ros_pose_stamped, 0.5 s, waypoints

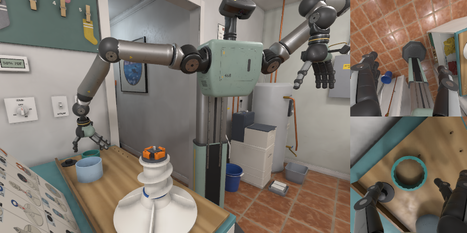R -110 -759 70, -18 2 -98, 11 99 0, 114, tips 0 -67 145, 23 102 129, 0 65 147, -23 100 131. L 382 152 412, 0 0 -100, 0 -100 0, 126, tips 0 76 145, 23 -74 147, 0 -74 147, -23 -74 147. Base. Camera 856 -541 425, -94 28 -20, 28 96 -1
right_pose: {position: {x: -0.1100, y: -0.7586, z: 0.0698}, orientation: {x: -0.056, y: -0.995, z: -0.004, w: 0.088}}
right_gripper: {position: 0.1142}
right_thumb: {thumb_x: 0.0000, thumb_y: -0.0672, thumb_z: 0.1451}
right_index: {index_x: 0.0230, index_y: 0.1023, index_z: 0.1294}
right_middle: {middle_x: 0.0000, middle_y: 0.0647, middle_z: 0.1466}
right_ring: {ring_x: -0.0230, ring_y: 0.1000, ring_z: 0.1315}
left_pose: {position: {x: 0.3816, y: 0.1516, z: 0.4123}, orientation: {x: -1.000, y: -0.001, z: 0.001, w: 0.000}}
left_gripper: {position: 0.1261}
left_thumb: {thumb_x: 0.0000, thumb_y: 0.0757, thumb_z: 0.1449}
left_index: {index_x: 0.0230, index_y: -0.0740, index_z: 0.1466}
left_middle: {middle_x: 0.0000, middle_y: -0.0740, middle_z: 0.1465}
left_ring: {ring_x: -0.0230, ring_y: -0.0741, ring_z: 0.1465}
base: {forward: 0.0000, left: 0.0000, turn_left: 0.000}

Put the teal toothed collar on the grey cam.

right_pose: {position: {x: -0.1153, y: -0.7567, z: 0.0628}, orientation: {x: -0.055, y: -0.995, z: -0.003, w: 0.089}}
right_gripper: {position: 0.1107}
right_thumb: {thumb_x: 0.0000, thumb_y: -0.0652, thumb_z: 0.1451}
right_index: {index_x: 0.0230, index_y: 0.1017, index_z: 0.1297}
right_middle: {middle_x: 0.0000, middle_y: 0.0638, middle_z: 0.1466}
right_ring: {ring_x: -0.0230, ring_y: 0.1030, ring_z: 0.1295}
left_pose: {position: {x: 0.3815, y: 0.1516, z: 0.4123}, orientation: {x: -1.000, y: -0.001, z: 0.001, w: 0.000}}
base: {forward: 0.0002, left: 0.0001, turn_left: 0.001}
